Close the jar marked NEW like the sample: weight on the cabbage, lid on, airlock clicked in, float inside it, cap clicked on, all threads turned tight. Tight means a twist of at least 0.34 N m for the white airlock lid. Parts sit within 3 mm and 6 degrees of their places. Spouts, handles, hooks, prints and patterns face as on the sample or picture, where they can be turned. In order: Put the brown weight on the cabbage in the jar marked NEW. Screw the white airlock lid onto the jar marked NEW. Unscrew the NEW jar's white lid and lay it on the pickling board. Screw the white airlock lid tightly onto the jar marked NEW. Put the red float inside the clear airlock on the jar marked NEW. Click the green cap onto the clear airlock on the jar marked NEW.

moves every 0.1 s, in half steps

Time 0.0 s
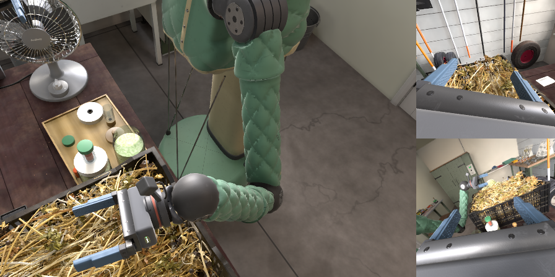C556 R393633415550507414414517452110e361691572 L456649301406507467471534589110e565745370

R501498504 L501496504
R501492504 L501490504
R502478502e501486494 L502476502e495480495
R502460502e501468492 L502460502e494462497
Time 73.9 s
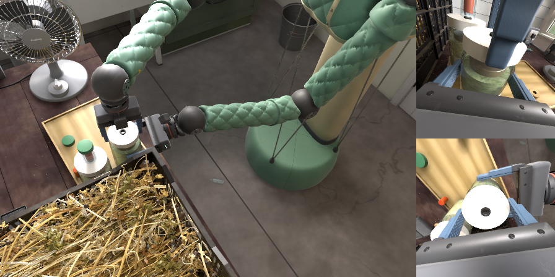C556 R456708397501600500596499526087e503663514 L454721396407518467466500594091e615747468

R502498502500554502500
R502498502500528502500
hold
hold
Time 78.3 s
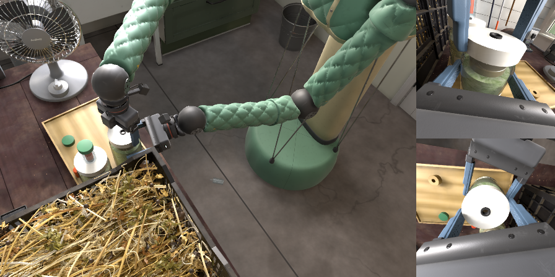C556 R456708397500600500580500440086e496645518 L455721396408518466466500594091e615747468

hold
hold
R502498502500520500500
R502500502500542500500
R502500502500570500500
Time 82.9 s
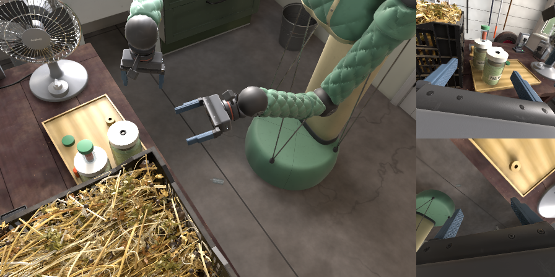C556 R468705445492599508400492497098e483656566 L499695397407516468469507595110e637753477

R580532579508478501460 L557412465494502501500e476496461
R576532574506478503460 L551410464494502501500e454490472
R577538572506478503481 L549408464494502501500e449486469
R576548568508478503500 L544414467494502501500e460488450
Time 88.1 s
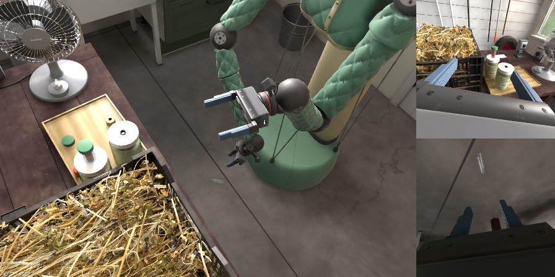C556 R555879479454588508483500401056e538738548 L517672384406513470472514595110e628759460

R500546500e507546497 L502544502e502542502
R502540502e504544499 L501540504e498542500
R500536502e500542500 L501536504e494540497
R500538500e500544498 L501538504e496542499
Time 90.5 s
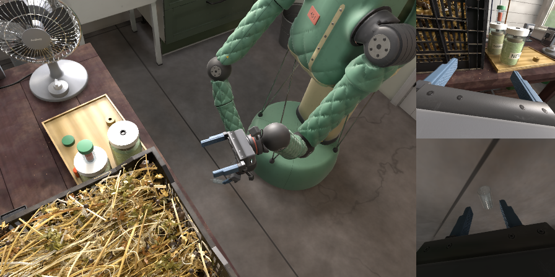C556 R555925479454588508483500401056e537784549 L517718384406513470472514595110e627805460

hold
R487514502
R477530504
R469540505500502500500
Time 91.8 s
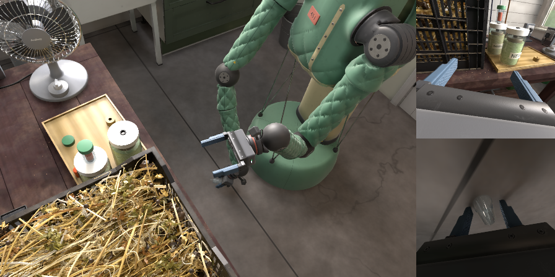C556 R547940480454588508482500402056e547789545 L517718384406513470472514595110e627805460

hold
hold
hold
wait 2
R500496500
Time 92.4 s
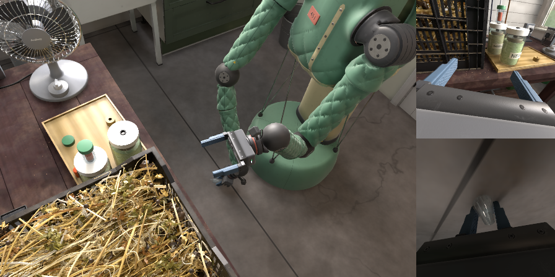C556 R547940481454588508482500402031e547789545 L517718384406513470472514595110e627805460

R500484498
R496470497
R494456497
R494452497
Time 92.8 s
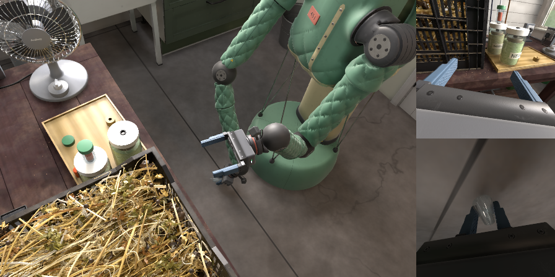C556 R546935480454588508483500402031e542786547 L517718384406513470472514595110e627805460

R494458497
R498470498
R498484500
hold
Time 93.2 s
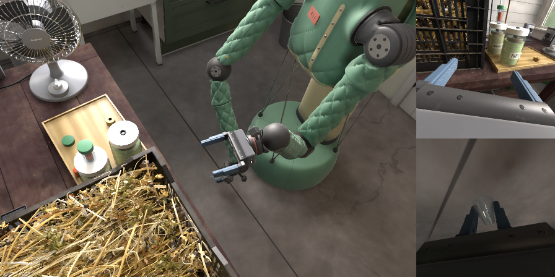C556 R545929480454588508483500402031e537783548 L517718384406513470472514595110e627805460

hold
R496476497498504498500
R491450494497510495500
R479424492493516493500
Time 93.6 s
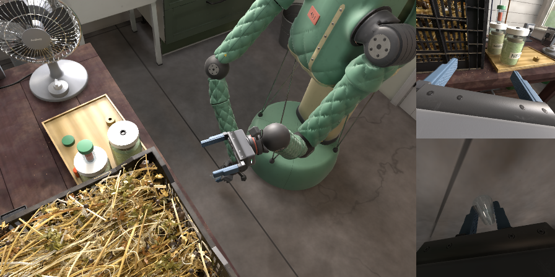C556 R545924479455589509479499402031e533781550 L517718384406513470472514595110e627805460

R477406490492522488500
R473396489490524488500
R473390489490526488500
R473388489490526488500
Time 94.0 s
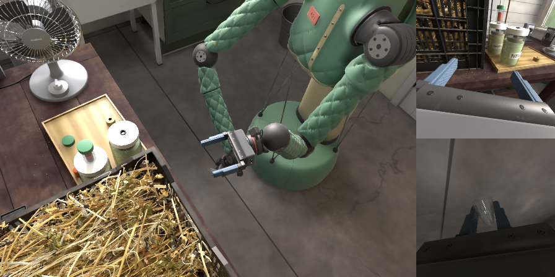C556 R539904477464593509463495407031e519771559 L517718384406513470472514595110e627805460

R476392488490524486500
R474390487490526486500
R474392487490526486500
R474390487490526488500
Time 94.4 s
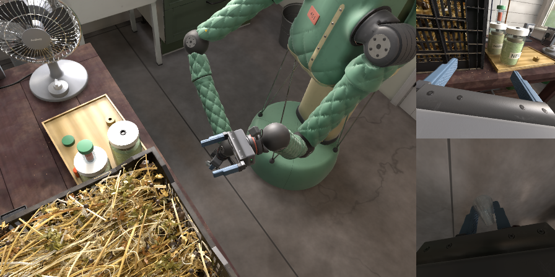C556 R534882474475596508447493416031e508762569 L517718385406513470472514595110e627805460

R474388487490526488500
R474390487490526486500
R474390487490526486500
R474388487490526488500
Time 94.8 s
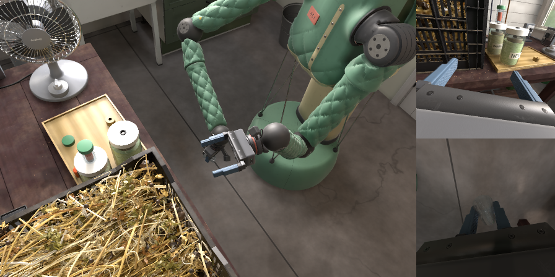C556 R529859472485599504431493428031e501753578 L517718385406513470472514595110e627805460

R476390486490526488500
R476392486490526488500
R472390483490526488500
R474390483490524490500
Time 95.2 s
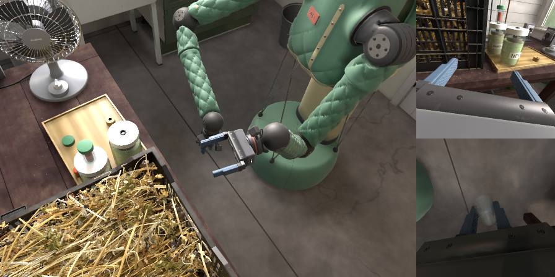C556 R524836469494600499418494442031e496746586 L517718385406513470472514595110e627805460

R474392483488522490500
R475390481485522491500
R475390479485522493500
R475390477485520495500e483466515
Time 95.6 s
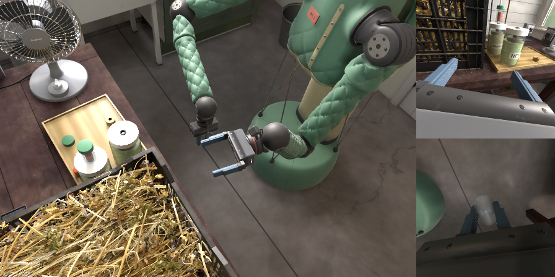C556 R518815465499599490410495457031e493739592 L517718385406513470472514595110e627805460

R475394477485518495500e483466513
R484432485490512496500
R495474495
hold
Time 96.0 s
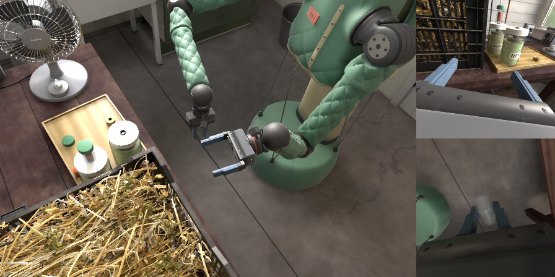C556 R515800462501598483406494465031e491734594 L517718385406513470472514595110e627805460

R502498500
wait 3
R504498499
hold
hold
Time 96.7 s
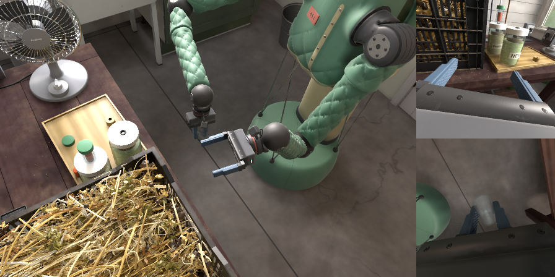C556 R515800462501598483406494465031e491734594 L517718385406513470472514595110e627805460

hold
R490454490492508499500
R479410478484516499500
R472384473480520499500
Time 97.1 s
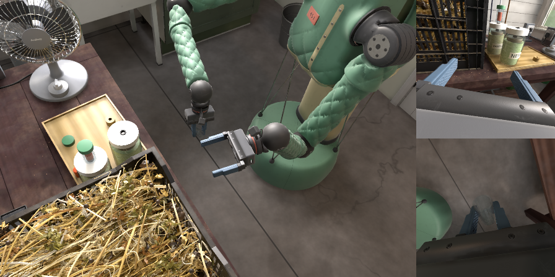C556 R513792459500597477405493470031e490732595 L517718385406513470472514595110e627805460

R474386473480520501500
R475390471480520501500
R473388469479520503500
R475388469479518503500e488470498
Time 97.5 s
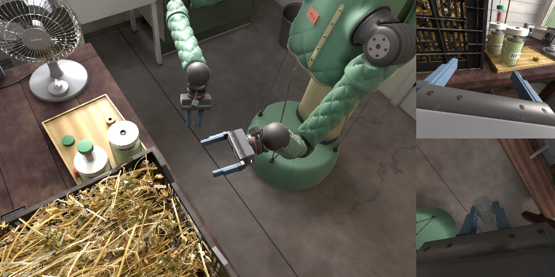C556 R507769454495593464402490486031e488727597 L517718385406513470472514595110e627805460

R475388471479518503500
R473384469477518502500
R475390471477518502500
R475388471477520502500
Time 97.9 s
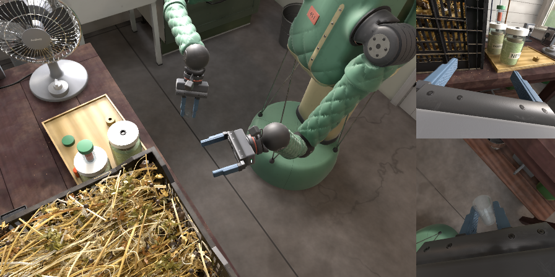C556 R501746447489586451401487500031e486721596 L517718385406513470472514595110e627805460

R475386471479520503500
R473388471479518503500e489472480
R473386471479518503500e489472480
R471388471477518502500e492476476
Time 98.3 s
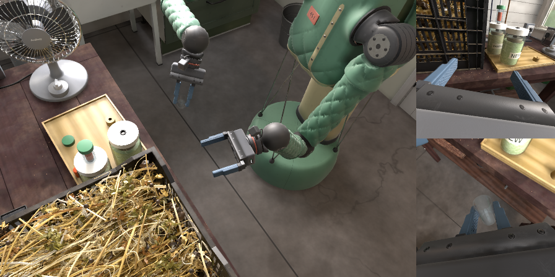C556 R495723442480578441402487516031e483715592 L517718385406513470472514595110e627805460

R469390466477518502500e491476472
R462394459477520502500
R456400450477520502500
R445412442477520502500
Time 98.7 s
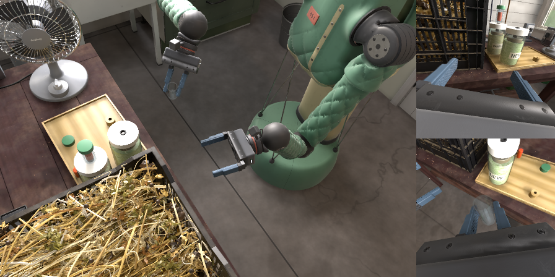C556 R487702433471568433405490531031e481709585 L517718385406513470472514595110e627805460

R437424432477520502500
R431436427477520502500
R432448425477518504500
R434468422479518504500
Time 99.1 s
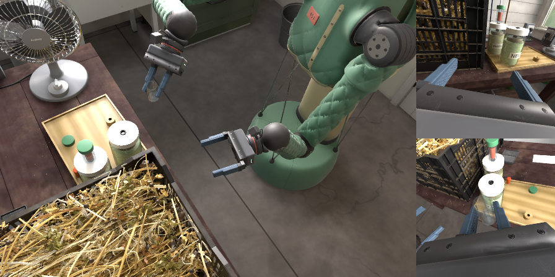C556 R473689419461557427411495545031e481708572 L517718385406513470472514595110e627805460

R438488424479518503500e511516435
R452500439484514501500
R468504460489510502500
R487502483
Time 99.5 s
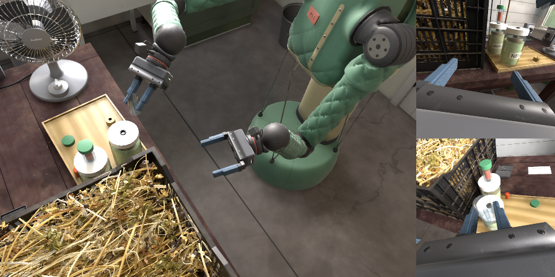C556 R463688406453548426416500554031e483710562 L517718385406513470472514595110e627805460

R497500495498502502500
hold
hold
R492500486
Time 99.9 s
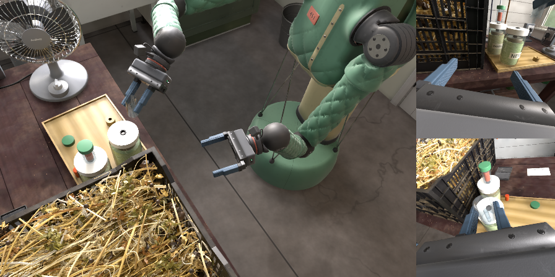C556 R462688405452547426416500554031e483711561 L517718385406513470472514595110e627805460

R481502470
R475502459
R473504459
R479512468
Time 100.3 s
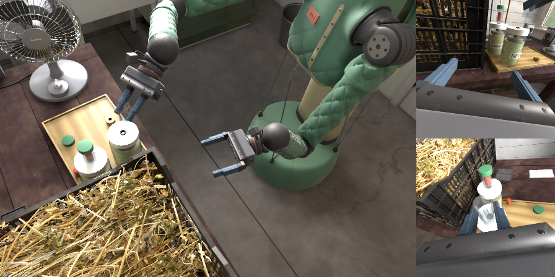C556 R457690397452547426416500554031e484710555 L517718384406513470472514595110e627805460

R487522480
R495526493
R500522498
R502512502
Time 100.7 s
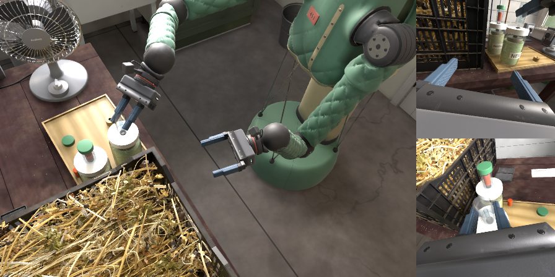C556 R455695394452547426416500554031e485712553 L517718385406513470472514595110e627805460

hold
hold
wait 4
R501496504
hold
